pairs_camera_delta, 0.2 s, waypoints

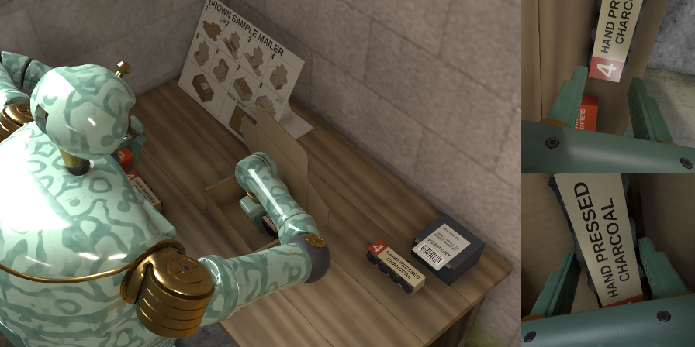R 28 117 1578, 19 58 79, 81 -54 21, 57. L -342 -28 1631, 3 67 74, -81 45 -38, 40. Base. Camera 1283, -4 -67 -74

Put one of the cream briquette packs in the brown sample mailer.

R: position x=+0 y=+2 z=+0 rotation rx=+0.0 ry=+0.0 rz=+0.1 grip=+5 | L: position x=+0 y=+0 z=+0 rotation rx=+0.1 ry=-0.2 rz=+0.0 | base forward=+0 left=+0 turn_left=+0.0
